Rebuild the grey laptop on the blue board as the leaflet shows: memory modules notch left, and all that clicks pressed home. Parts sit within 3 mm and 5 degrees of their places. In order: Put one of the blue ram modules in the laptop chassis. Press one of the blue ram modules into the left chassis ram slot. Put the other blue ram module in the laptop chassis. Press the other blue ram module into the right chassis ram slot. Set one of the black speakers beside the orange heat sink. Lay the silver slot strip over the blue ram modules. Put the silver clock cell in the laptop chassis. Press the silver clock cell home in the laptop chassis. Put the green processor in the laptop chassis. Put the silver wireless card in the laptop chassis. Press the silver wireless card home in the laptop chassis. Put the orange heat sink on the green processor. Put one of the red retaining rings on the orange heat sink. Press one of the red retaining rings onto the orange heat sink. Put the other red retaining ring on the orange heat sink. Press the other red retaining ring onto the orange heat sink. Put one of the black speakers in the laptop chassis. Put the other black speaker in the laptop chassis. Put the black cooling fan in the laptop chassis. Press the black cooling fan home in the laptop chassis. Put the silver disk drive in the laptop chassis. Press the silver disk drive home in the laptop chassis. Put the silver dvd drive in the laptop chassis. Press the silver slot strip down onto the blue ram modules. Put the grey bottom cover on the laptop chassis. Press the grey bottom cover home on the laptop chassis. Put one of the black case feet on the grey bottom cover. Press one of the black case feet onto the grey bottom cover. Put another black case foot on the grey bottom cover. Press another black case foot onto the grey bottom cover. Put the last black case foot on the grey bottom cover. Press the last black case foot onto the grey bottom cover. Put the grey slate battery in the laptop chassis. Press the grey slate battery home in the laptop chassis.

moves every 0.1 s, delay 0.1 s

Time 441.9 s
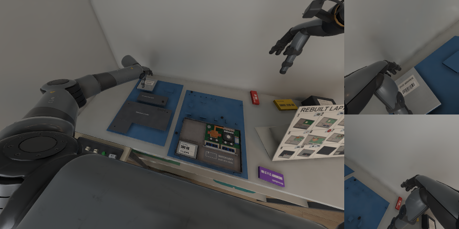C557 R588558343499600500526500597096t517487622i529606623m506607625r482607621e620545247 L448642417500600500474500403096t517521617i530386619m506385620r481385617e408570313 E515557

R476507509501502514500e499505507
R469510511501502519500e498505506
R461510513501503524500e496511510
R454509514499505530500e495515512
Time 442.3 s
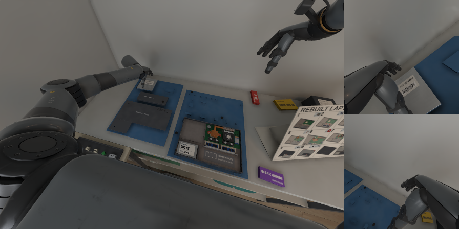C557 R577561347479598502528505596096t517487622i529606623m506607625r482607621e619548250 L448642416500600500474500403096t517521617i530386619m506385620r481385617e408570313 E515557

R449507514497507535500e494517512
R445504514494509539500e492519514
R443500515490511543500e490520516
R443495516486513547500e489522515
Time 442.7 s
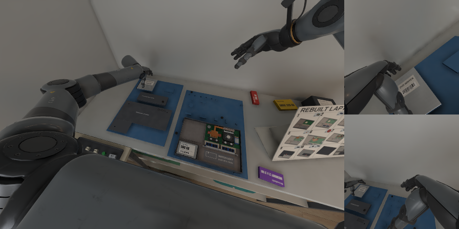C557 R553563353434575502530525592096t517487622i529606623m506607625r482607621e616555256 L448642417500600500474500403096t517521617i530386619m506385620r481385617e408570313 E515557

R446492517481515550500e487524515
R452490520476517553500e485525515
R459490523470518555500e482527515
R467492527465517555500e480528514
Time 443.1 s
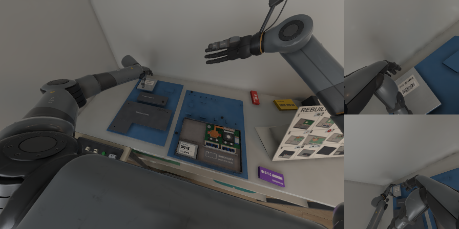C557 R528557361401511509514568572096t517487622i529606623m506607625r482607621e610565263 L448642416500600500474500403096t517521617i530386619m506385620r481385617e408570313 E515557

R475496530461517555500e479526513
R482500531458517555500e480524510
R489505530455516554500e481522508
R494510528455515553500e482519507
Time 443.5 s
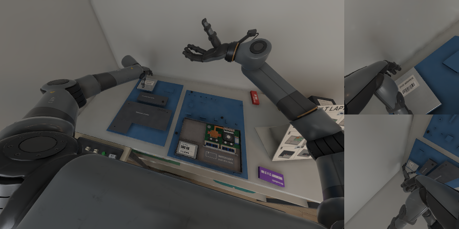C557 R517553375427450547457587526096t517487622i529606623m506607625r482607621e601576269 L448642416500600500474500403096t517521617i530386619m506385620r481385617e408570313 E515557

R496513525455514552500
R497519521455512550500
R496525517456511549500
R494530513457510547500
